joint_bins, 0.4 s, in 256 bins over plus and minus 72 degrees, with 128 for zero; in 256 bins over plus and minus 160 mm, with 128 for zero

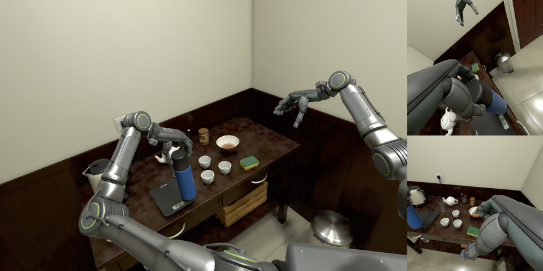R joints 84 5 41 54 -81 3, 823 109 397, -26 47 -84, 80 59 9, 105, tips 18 -6 148, 25 117 149, 5 117 149, -15 118 145, -33 117 126. L joints 33 74 89 98 -88 -32, 600 552 327, 3 -2 -100, -69 72 -3, 64, tips 18 -15 148, 25 -97 149, 5 -98 149, -15 -90 145, -33 -93 130. Torso joints 726. Camera -99 237 904, 81 23 -54, 20 -97 -11

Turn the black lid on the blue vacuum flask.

109 126 131 148 145 117 235 128 128 128 128 128 128 128 128 128 128 128 128 128 128 128 141 107 134 118 115 129 110 128 128 128 128 128 128 128 128 128 128 128 128 128 128 128 128
